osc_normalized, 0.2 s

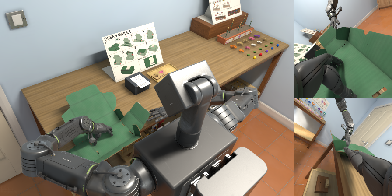R 407 -252 821, 9 34 -94, 42 84 34, 23, tips 47 87 62, 25 120 82, 4 126 88, -15 119 85, -33 103 72. L 496 49 814, 1 -1 -100, -7 100 -1, 81, tips 13 10 103, 18 -89 104, 3 -89 105, -11 -90 102, -24 -88 86. Base. Camera -186 364 1770, 56 -48 -67, -62 -79 5

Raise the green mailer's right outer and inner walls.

[0.054, 0.111, 0.072, -0.061, -0.013, 0.049, 0.42, 0.000, 0.000, 0.000, 0.000, -0.012, 0.012, 0.000, 0.000, 0.000, 0.000, 0.000, 0.000, 0.000, 0.000, 0.000, 0.000, 0.000, 0.000, 0.000, 0.000, 0.000, -0.79, 0.000, 0.000, 0.000, 0.000, 0.000, 0.000, 0.000, 0.000, 0.000, 0.000, 0.000, 0.000, 0.000, 0.000, 0.000, 0.000, 0.000, 0.000]
